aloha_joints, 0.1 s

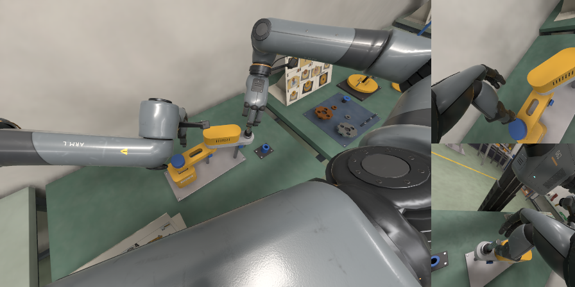R joints 58 86 -56 114 133 -96 -104, 406 -270 302, -3 3 -100, -83 56 4, 27, tips 16 26 123, 25 68 124, 6 71 124, -13 41 61. L joints 84 51 -91 137 41 -79 103, 439 -25 287, 0 0 -100, -98 19 0, 69, tips 16 -4 123, 27 -89 125, 6 -89 124, -13 -40 67. Torso joints 752. Base. Camera 115 -24 712, 49 -18 -85, -34 -94 0
[1.459, 0.893, -1.594, 2.396, 0.715, -1.376, 1.790, 0.72, 0.016, -0.004, 0.123, 0.027, -0.089, 0.125, 0.006, -0.089, 0.124, -0.013, -0.040, 0.067, 1.010, 1.507, -0.983, 1.990, 2.314, -1.668, -1.820, 0.29, 0.016, 0.026, 0.123, 0.025, 0.068, 0.124, 0.006, 0.071, 0.124, -0.013, 0.041, 0.061, 0.752, 0.000, 0.000, 0.000]

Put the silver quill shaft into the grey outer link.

[1.459, 0.893, -1.594, 2.396, 0.716, -1.376, 1.790, 0.71, 0.016, -0.004, 0.123, 0.027, -0.089, 0.125, 0.006, -0.090, 0.124, -0.013, -0.040, 0.067, 1.087, 1.546, -0.943, 1.993, 2.395, -1.739, -1.767, 0.30, 0.017, 0.024, 0.124, 0.026, 0.069, 0.124, 0.006, 0.070, 0.125, -0.013, 0.040, 0.065, 0.752, 0.000, 0.000, 0.000]
